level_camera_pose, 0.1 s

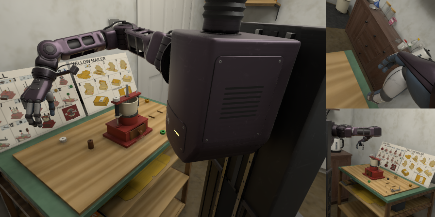R -344 297 519, -1 100 -1, -10 -1 -100, 57, tips 13 5 104, 20 74 105, 5 74 105, -8 33 55, -18 33 50. Base. Camera 523, 2 43 90, 100 -5 0
R414574380499600499490499400057t500500500i500500500m500500500r500500500l500500500 B500500500

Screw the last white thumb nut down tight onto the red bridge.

R410582391499600499483499402057r500500499l499500499
